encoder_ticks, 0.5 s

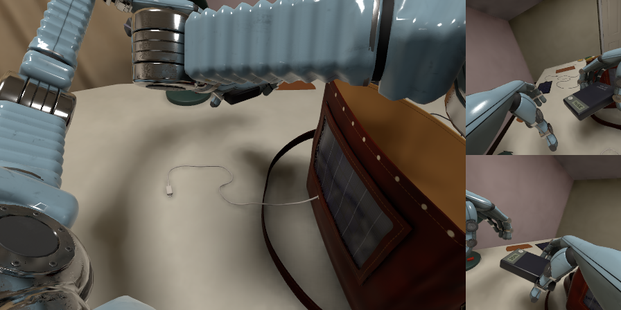R joints 118 -1 -81 81 -128 91 -46, 469 304 246, 19 38 -91, 97 -24 10, 75, tips 16 40 128, 24 133 128, 6 130 127, -11 128 122, -27 128 106. L joints 39 70 15 62 97 -93 -26, 526 450 263, -10 -32 -94, -90 44 -5, 92, tips 17 -35 127, 24 -143 127, 6 -144 127, -11 -144 122, -27 -147 106. Torso joints 433. Camera 103 49 495, 59 42 -69, 58 -81 0
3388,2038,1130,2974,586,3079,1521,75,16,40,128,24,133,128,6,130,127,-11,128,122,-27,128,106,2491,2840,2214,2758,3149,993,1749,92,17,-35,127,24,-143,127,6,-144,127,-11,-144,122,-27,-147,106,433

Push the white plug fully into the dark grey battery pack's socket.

3388,2038,1131,2974,586,3080,1521,59,16,54,129,24,119,128,6,121,126,-11,124,122,-27,128,106,2366,2823,2279,2836,3157,1016,1704,50,17,-57,127,24,-121,127,6,-121,127,-11,-122,122,-27,-124,106,433
